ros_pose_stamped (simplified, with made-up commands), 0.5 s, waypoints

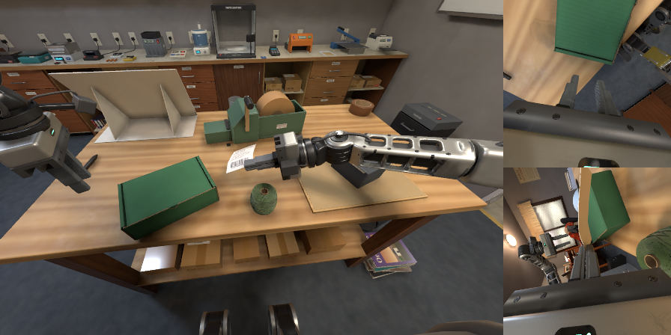R 418 -25 152, 8 96 -27, -3 -27 -96, 0. L 368 322 187, 0 1 -100, -89 -46 0, 30. Base. Head -5 46. Camera 121 -7 450, 69 -6 -72, -8 -100 0
right_pose: {position: {x: 0.4178, y: -0.0253, z: 0.1525}, orientation: {x: -0.797, y: 0.035, z: -0.025, w: 0.603}}
right_gripper: {position: 0.0000}
left_pose: {position: {x: 0.3675, y: 0.3218, z: 0.1872}, orientation: {x: -0.853, y: 0.521, z: 0.003, w: 0.002}}
left_gripper: {position: 0.0296}
base: {forward: 0.0000, left: 0.0000, turn_left: 0.000}
head: {pan: -0.081, tilt: 0.800}

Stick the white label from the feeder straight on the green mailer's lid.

right_pose: {position: {x: 0.4128, y: 0.1331, z: 0.1438}, orientation: {x: -0.777, y: -0.177, z: 0.134, w: 0.590}}
left_pose: {position: {x: 0.4114, y: 0.2754, z: 0.1614}, orientation: {x: -0.853, y: 0.521, z: 0.003, w: 0.002}}
base: {forward: 0.0000, left: 0.0001, turn_left: 0.000}
head: {pan: -0.084, tilt: 0.800}
